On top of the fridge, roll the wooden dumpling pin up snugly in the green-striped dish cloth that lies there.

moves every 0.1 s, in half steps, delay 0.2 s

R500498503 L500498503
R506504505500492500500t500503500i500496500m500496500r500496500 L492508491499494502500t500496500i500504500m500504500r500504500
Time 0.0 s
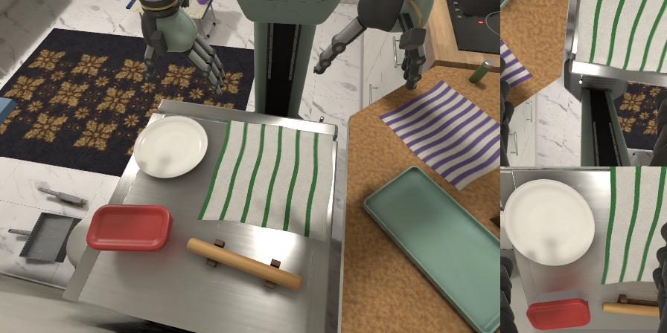C561 R460596358499600501599501487126t500425645i523574647m500574647r477574647e412511415 L543578342500600500401500513126t500576645i523426647m500426647r477426647e602500393

R513512506500482500500t500507500i500493500m500493500r500493500 L479520475497484503500t500493500i500507500m500507500r500507500
R518516507500474500500t500510500i500490500m500490500r500490500 L470532463496476505500t500490500i500510500m500510500r500510500
R518516507500472500500t500511500i500490500m500490500r500490500 L466534460496474505500t500489500i500511500m500511500r500511500
R519516508500472500500t500509500i500489500m500489500r500489500 L464534458498472506500t500490500i500511500m500511500r500511500
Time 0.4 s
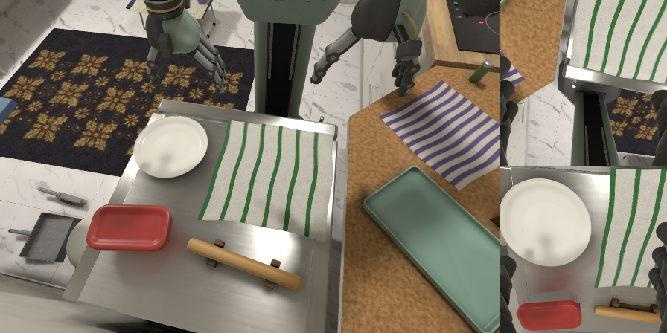C561 R461598359499600501600501496121t500429645i523568647m500568647r477568647e412511414 L540581339498600499400498505122t500571645i523431647m500431647r477431647e601502390

R520516511498472499500t500507500i500489500m500489500r500489500 L463534460495472506500t500492500i500511500m500511500r500511500
R520518511498472499500t500506499i500489499m500489499r500489499 L466534460495474506500t500494500i500511500m500511500r500511500
R518518509500472500500t500506499i500489499m500489499r500489499 L466534460495474506500t500494500i500511500m500511500r500511500
R518516507500472500500t500507500i500489500m500489500r500489500e513496490 L464534458495474506500t500494500i500511500m500511500r500511500
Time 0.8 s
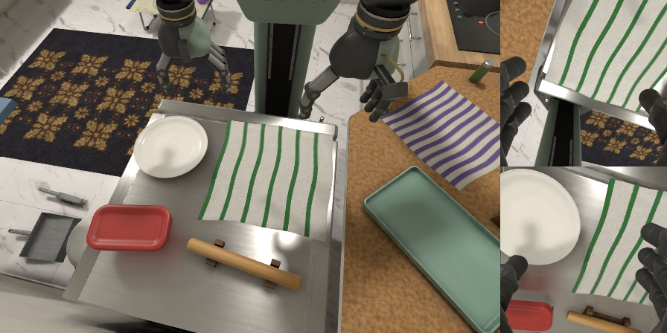C561 R465602360499600500598501517098t500439646i523555647m500555647r477555647e413512412 L532589329495600496401494484098t500560646i523445647m500445647r477445647e596507381

R519516508500472500500t500508499i500489500m500489500r500489500 L464534458495472506500t500492499i500511500m500511500r500511500
R519516508500472500500t500509499i500488500m500488500r500488500 L466534460495474506500t500491499i500511500m500511500r500511500
R519516508498472499500t500510500i500488500m500488500r500488500 L466534460495474506500t500491500i500512500m500512500r500512500
R518516509498474499500t500510500i500488500m500488500r500488500 L464534461496474505500t500490500i500512500m500512500r500512500
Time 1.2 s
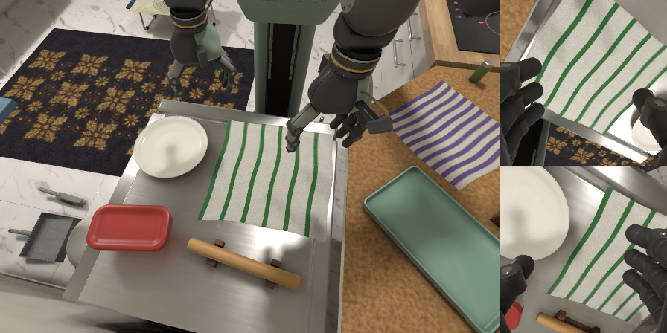C561 R469606362499600501592501538078t500446645i523543647m500543647r477543647e415512410 L524597319492599492407489464079t500553645i523457647m500457647r477457647e590513373

R518516509500474500500t500510500i500495500m500495500r500495500 L464534461496474505500t500490500i500505500m500505500r500505500
R519516508500472500500t500510500i500495500m500495500r500495500 L464534458495472506500t500490500i500505500m500505500r500505500
R519516508500472500500t500510500i500496500m500496500r500496500 L467532458495472506500t500490500
R520518511500472500500t500511500 L466534460495474506500t500489500
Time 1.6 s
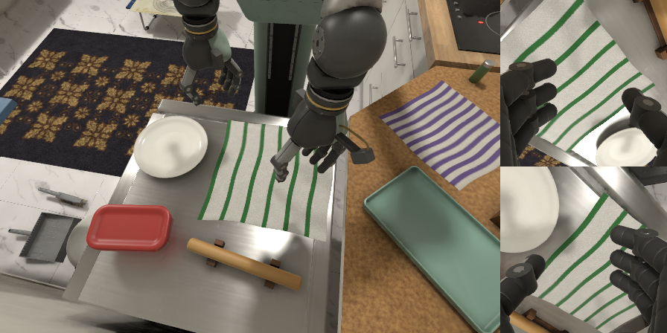C561 R473610363499600500582500557057t500457645i523532647m500532647r477532647e417512408 L515604309490599487417485447058t500543645i523468647m500468647r477468647e582520367

R518516509500472500500t500504500 L463534460495474506500t500496499i500504499m500504499r500504499
R519516508500472500500t500514497i500492498m500492498r500492498e514498488 L464534458495474506500t500487497i500508498m500508498r500508498
R519516508500472500500t500502500i500499500m500499500r500499500e516498487 L466534460495474506500t500498500i500500499m500500499r500500499
R519516508498472499500t500503500i500501500m500501500r500501500e514502486 L466534460495472506500t500498500i500498500m500498500r500498500
